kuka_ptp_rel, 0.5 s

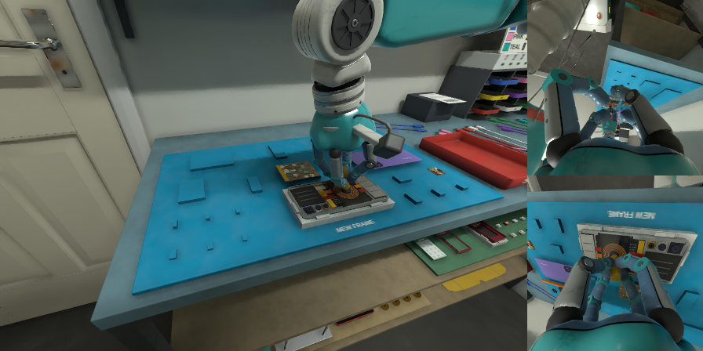R joints 60 59 -72 124 72 -101 43, 341 -285 64, -6 -30 -95, 82 53 -22, 7, tips 0 -10 122, 10 0 122, 0 11 122, -10 0 122. L joints 66 59 -61 124 -86 70 125, 356 123 159, -7 -41 -91, 63 68 -36, 6, tips 0 0 123, 19 0 91, 0 -19 91, -19 0 91. Torso joints 430. Base. Head -27 35. Camera 155 -40 259, 73 -37 -57, -45 -89 0

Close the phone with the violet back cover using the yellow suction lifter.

R: PTP_REL {A1 -1.72, A2 9.11, A3 3.80, A4 0.17, A5 2.63, A6 5.43, A7 -8.77}
R: GRIP(0.0)
L: PTP_REL {A1 0.00, A2 0.00, A3 -0.01, A4 0.06, A5 -0.05, A6 -0.01, A7 0.07}
